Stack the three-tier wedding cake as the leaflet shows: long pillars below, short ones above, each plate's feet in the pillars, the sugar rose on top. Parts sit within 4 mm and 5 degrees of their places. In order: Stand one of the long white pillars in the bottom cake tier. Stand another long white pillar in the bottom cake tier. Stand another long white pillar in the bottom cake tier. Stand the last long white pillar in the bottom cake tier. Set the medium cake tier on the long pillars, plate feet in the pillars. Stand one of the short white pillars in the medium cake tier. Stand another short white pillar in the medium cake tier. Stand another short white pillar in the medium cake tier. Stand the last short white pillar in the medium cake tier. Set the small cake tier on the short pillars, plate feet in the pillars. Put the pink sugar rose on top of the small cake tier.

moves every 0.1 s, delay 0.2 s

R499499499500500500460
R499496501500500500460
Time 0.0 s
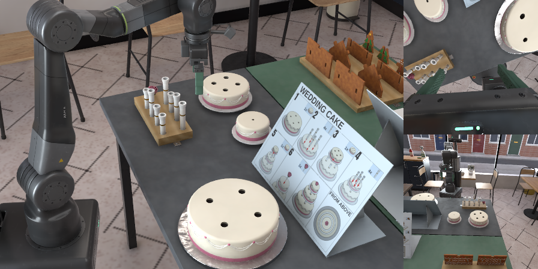C537 R495707586500600500508500400110e413643543

R498490505500499499460
R494495516501497498460
R490507531501496498462
R488520539501494497500
R488529541501492496500
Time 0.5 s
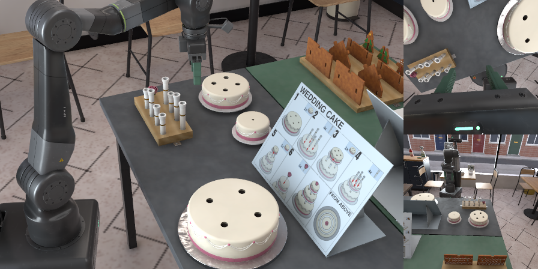C537 R493705591502600501510500401052e413643543

R488534539501491495500
R489538538502491495500
R489539535502491495500
R490541533502491495500
R491542529502492496500
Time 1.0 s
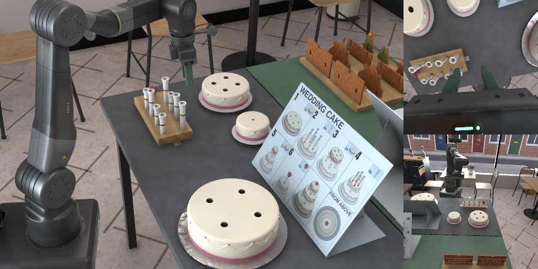C537 R486725615510599503527500404043e414645553

R493543524501493496500
R495536516501495497500
R497525508501497498500
R499513502
hold
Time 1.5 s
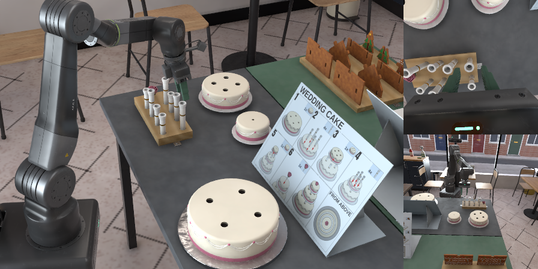C537 R483746627516599506538499408043e416648563

R499500499
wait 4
R500498498
hold
hold
R499500499
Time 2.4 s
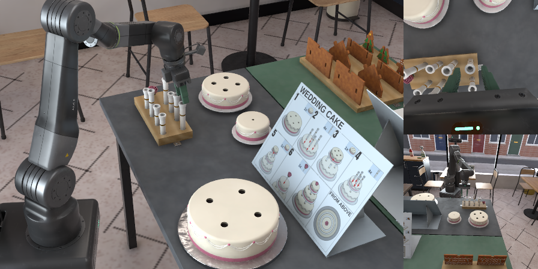C537 R483747627516598506538500408043e416648563

R499503500
R500508501
R500514501
R500517500
R500515500
R500510499501500500478
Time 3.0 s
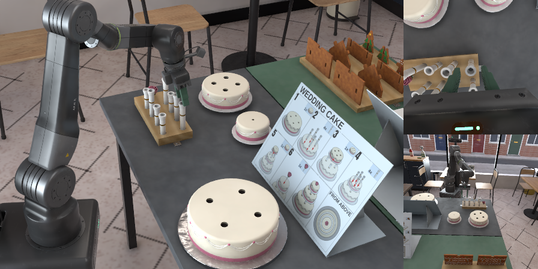C537 R483751627516598506538500408043e418649565

R499506499
R499503499500500500500
hold
R500500499
hold
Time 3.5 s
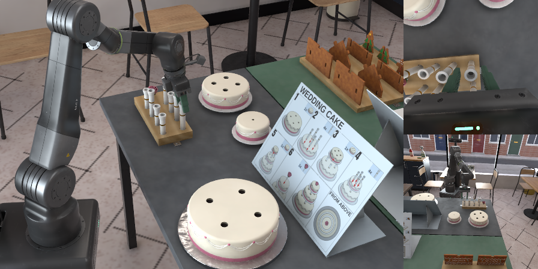C537 R483756628516598507538500408025e419650567

hold
R500499499500500500495
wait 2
R499493499
R499484498
R501475495
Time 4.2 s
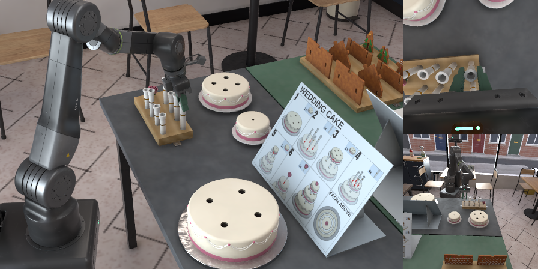C537 R483755628516598507538500408024e419650566

R505469489
R511470476
R516475463
R518480456
R519483454
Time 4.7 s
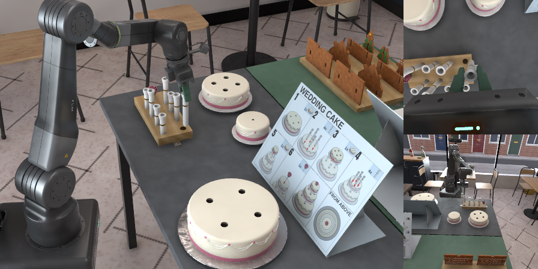C537 R488741618516598507538500408024e416646556

R520486453
R521487453
R521488453
R520489453
R520490452
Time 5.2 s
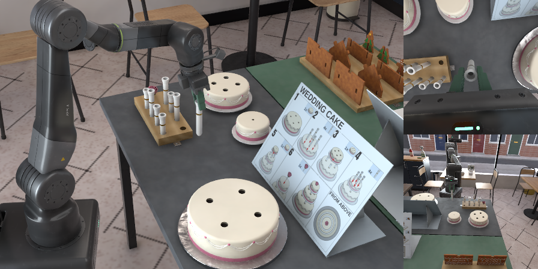C537 R499733592516598507539501408024e415643545

R521491452
R521492452
R521493452
R520494452
R520494453
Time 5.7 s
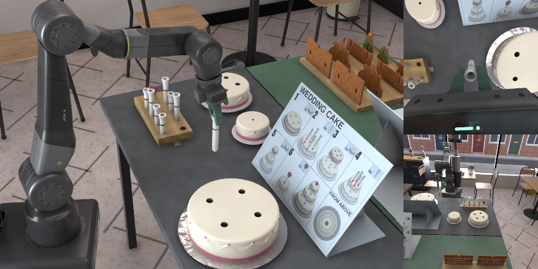C537 R511729566516598507538501408024e417643539

R521495453
R521496452
R520498452
R520498452
R521500452
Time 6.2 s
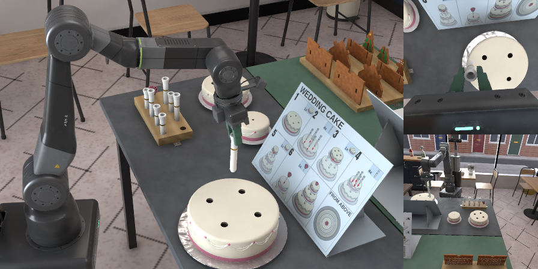C537 R523726540516598507538501408024e424644534

R521502453
R519506456
R516509461
R511511474
R505511487
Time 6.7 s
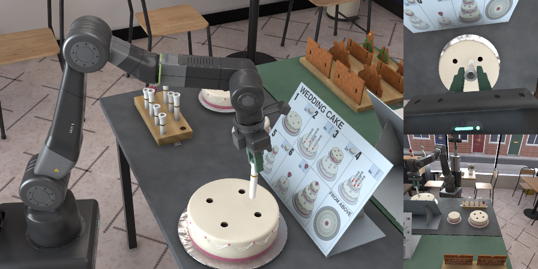C537 R534729515516598507538501408024e436648528

R501506496
hold
R499499500
hold
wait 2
R498499501
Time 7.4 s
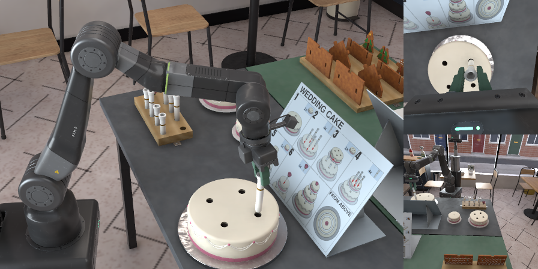C537 R536732512516598507538500408024e439649527

R498499502
hold
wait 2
R499504500
R499508499
R499511499
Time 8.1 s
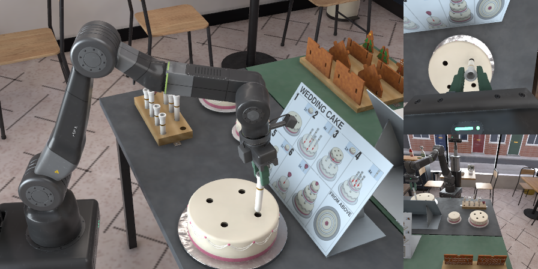C537 R536733512516598507538500408024e439649527

R499513500
R499517500
R499522500
R498528500
R498530500
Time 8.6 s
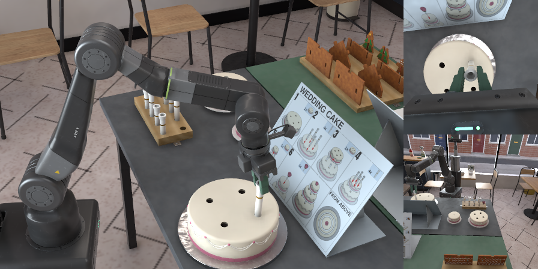C537 R536742512516599507538500408024e442651527

R499526500
R499518500500500500514
R499509501
R499504501
R499501500
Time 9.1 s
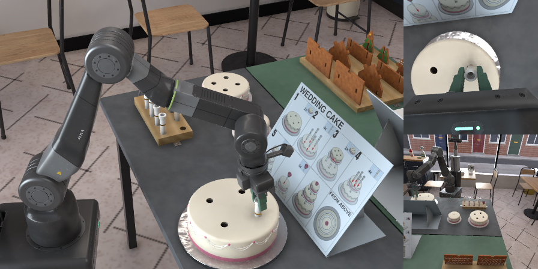C537 R536754512516599507538500408024e446653526

hold
hold
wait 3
R499493500
R499485501500500500504
R496477506
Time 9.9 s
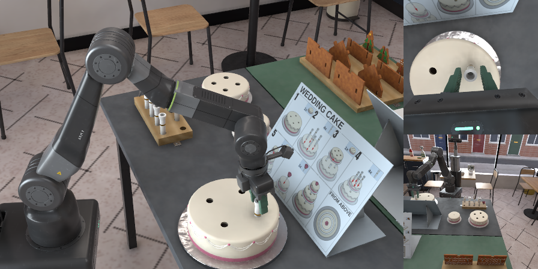C537 R536754512516599507538500408038e446653526

R493473514
R488474527
R482481539
R479487546
R478490547
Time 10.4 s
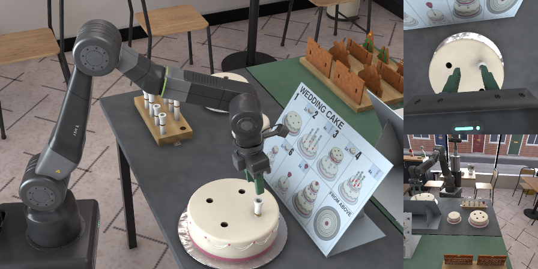C537 R531742523516599507538500408042e436648530

R478492547
R478493547
R478494547
R478495548
R478496548
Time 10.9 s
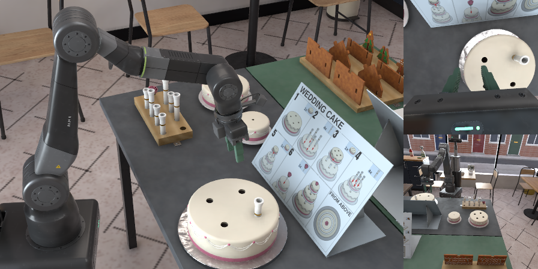C537 R519738549516599506538500408042e424644537

R478497547
R478498547
R479498547
R479499547
R478500548
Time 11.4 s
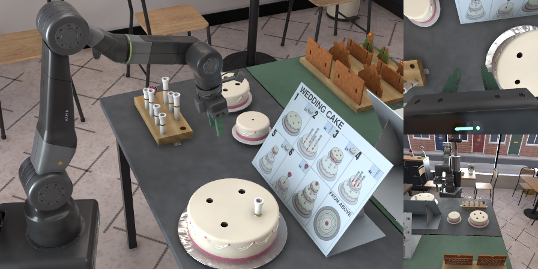C537 R507736576516599506538500408042e417643542

R478500548
R479500547
R479501547
R478503547
R478504547
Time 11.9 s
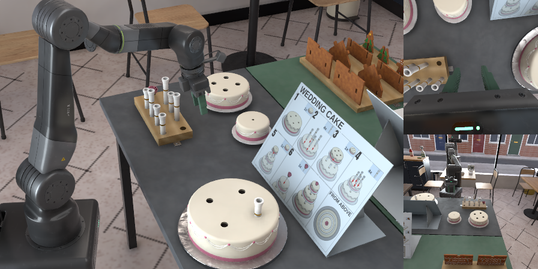C537 R495737602516599506538500408042e415644549

R479504546
R479506546
R479508546
R480512543
R482514537
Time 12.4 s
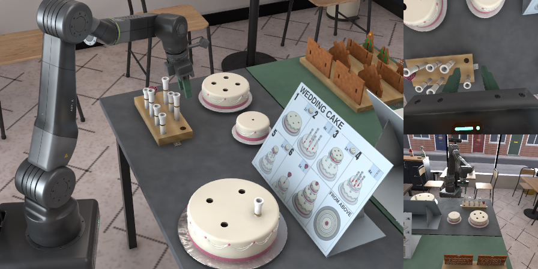C537 R483740628516599506538500408042e416648562

R488513524
R494511511
R498506504
hold
hold
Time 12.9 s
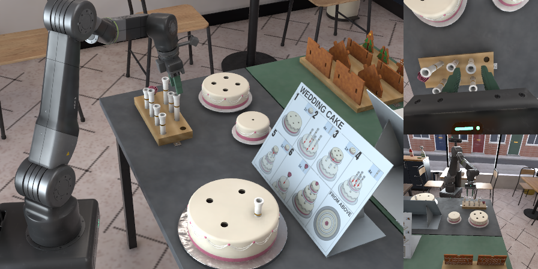C537 R478746640516599506538500408042e416651570

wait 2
R500500498
hold
R500499498
R500499498
hold
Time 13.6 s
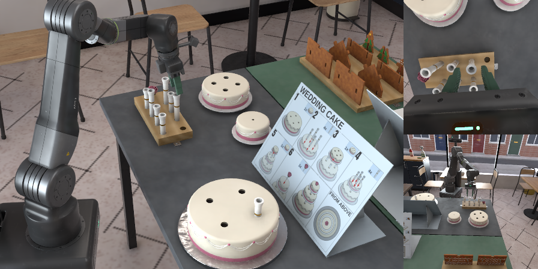C537 R478747640516599507538500408042e416651570

hold
R500503499
R500508499
R500514500
R500517500
R500515499
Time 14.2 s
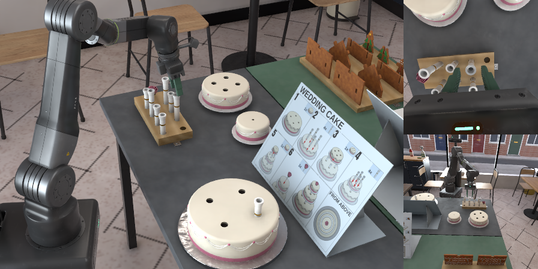C537 R478749640516599507538500408042e417652571

R500510499500500500479
R500506499
R499503499
R499501499
hold
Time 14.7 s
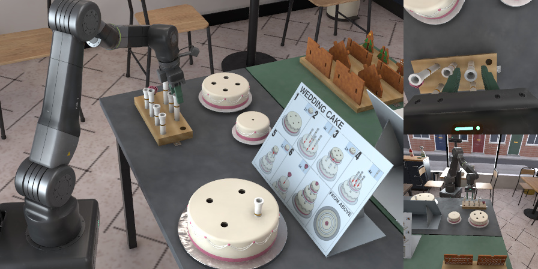C537 R478756640516599506538500408041e418653573

R500499499500500500494
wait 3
R500492499
R500484498
R501475494
R502469488
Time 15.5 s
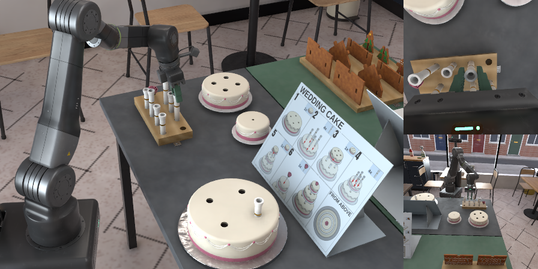C537 R478755640516599506538500408024e418653573

R506470473
R510476459
R512481452
R512484450
R512486449
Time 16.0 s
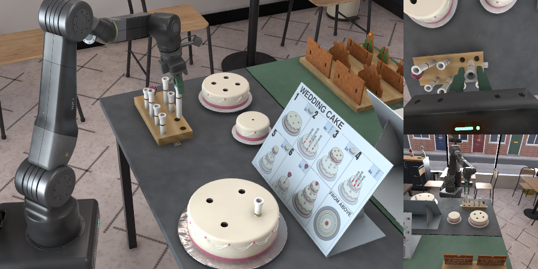C537 R481741629516599507538500408024e415647562

R512488449
R512489449
R512490448
R513491448
R513491449
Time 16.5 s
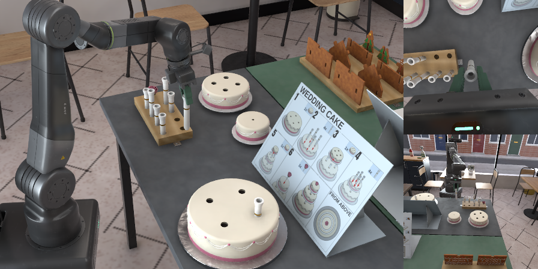C537 R489733599516599507538500408024e409642543

R512492449
R512492448
R513494448
R513494448
R513495448
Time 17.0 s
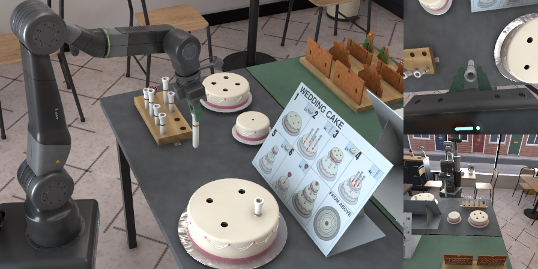C537 R496729571516599507538501408024e405641534

R513495448
R513496448
R513497448
R513498448
R514499448
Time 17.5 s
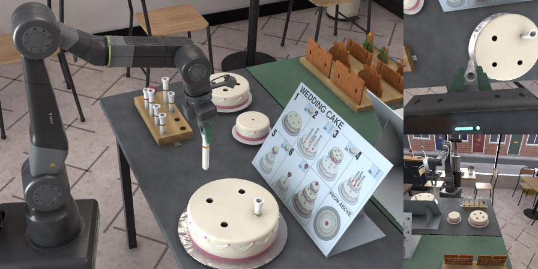C537 R503727542516599507538501408024e407641531

R514501448
R513503449
R512507452
R511510457
R508511471
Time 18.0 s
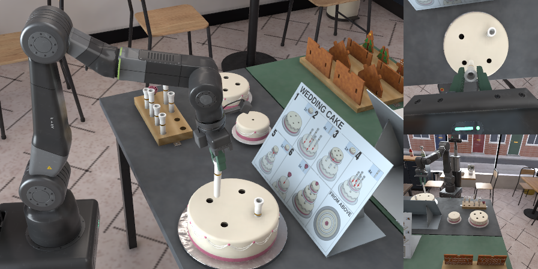C537 R511727514516599507538501408024e416642527

R504511485
R501507495
R500502499
hold
hold
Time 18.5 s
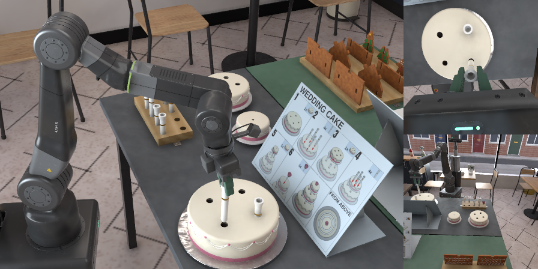C537 R514732503516599507538500408024e421643525

hold
hold
R499499502
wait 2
R499500500
hold
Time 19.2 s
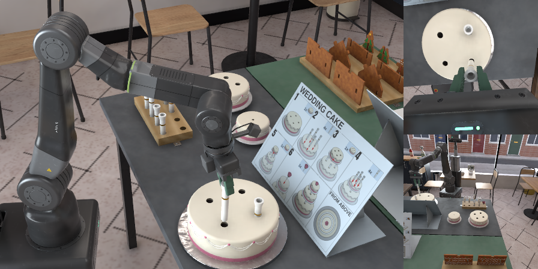C537 R514732503516599506538500408024e421643525

R499500500
R499504500
R499508499
R499511499
R499512500
R499517501
R500523501
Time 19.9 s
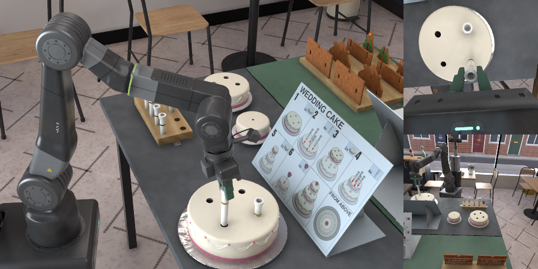C537 R513737503515599507538500408024e423644525

R499529500
R499530500
R499525500
R499518500500500499514
R499510500
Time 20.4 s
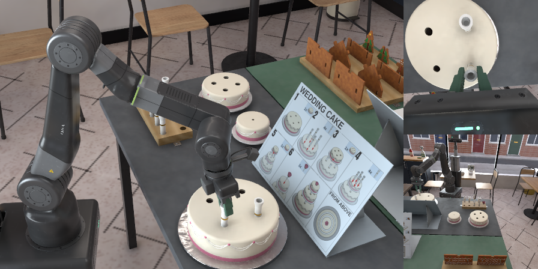C537 R514752503515599507538500408024e429646524

R499504501
hold
hold
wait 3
R499493500
R499485501500500500504
